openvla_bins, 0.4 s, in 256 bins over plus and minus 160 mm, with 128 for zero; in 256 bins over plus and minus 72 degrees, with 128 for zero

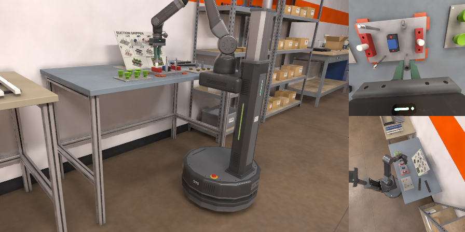R -119 -408 1732, -5 94 33, -72 20 -67, 17. Base. Camera 1153, 5 -94 -33

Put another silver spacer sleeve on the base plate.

126 156 138 128 128 128 0 128 128 128
